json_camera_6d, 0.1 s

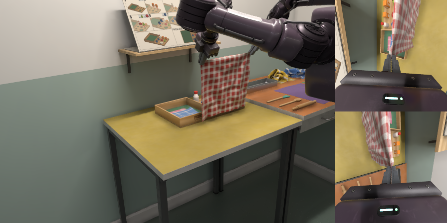R 411 -291 1346, -37 63 68, -46 -76 46, 2. L 148 -219 1201, -13 57 81, 45 76 -46, 2. Base. Camera 539, -6 -93 -35
{"right": {"position": [0.411, -0.291, 1.346], "rotation": [-0.811, 0.144, -0.567, -0.457, -0.762, 0.459], "gripper": 0.002}, "left": {"position": [0.148, -0.219, 1.201], "rotation": [0.882, -0.309, 0.355, 0.453, 0.761, -0.464], "gripper": 0.002}, "base": [0.000, 0.000, 0.000]}

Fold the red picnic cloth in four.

{"right": {"position": [0.411, -0.292, 1.346], "rotation": [-0.811, 0.144, -0.567, -0.456, -0.762, 0.459], "gripper": 0.006}, "left": {"position": [0.148, -0.219, 1.201], "rotation": [0.882, -0.309, 0.355, 0.454, 0.761, -0.464], "gripper": 0.006}, "base": [0.000, 0.000, 0.000]}
